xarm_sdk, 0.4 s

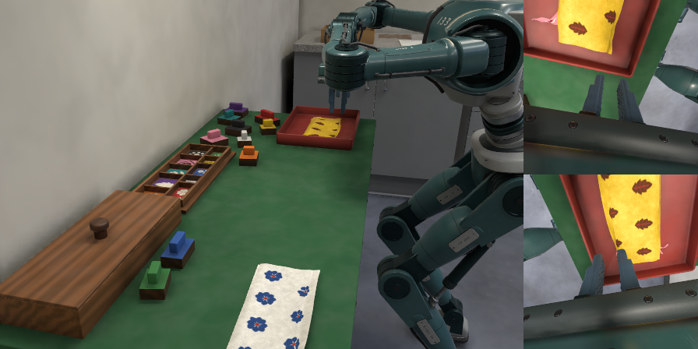R 373 -116 116, 0 0 -100, 100 1 0, 20. L 370 65 116, -1 0 -100, -100 0 1, 20. Base. Camera 243 1406 490, 23 -89 -40, -97 -25 0
right.set_servo_cartesian([372.7, -116.3, 115.8, -179.9, -0.2, 90.5])
right.set_gripper_position(155)
left.set_servo_cartesian([369.9, 65.2, 115.6, 179.7, 0.0, -89.9])
left.set_gripper_position(155)
base.move(0.0, 0.0, 0.0)

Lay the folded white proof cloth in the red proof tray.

right.set_servo_cartesian([372.7, -116.1, 115.8, -179.9, -0.2, 90.5])
left.set_servo_cartesian([369.9, 65.3, 115.5, 179.7, -0.1, -89.9])
base.move(0.0, 31.1, 0.0)
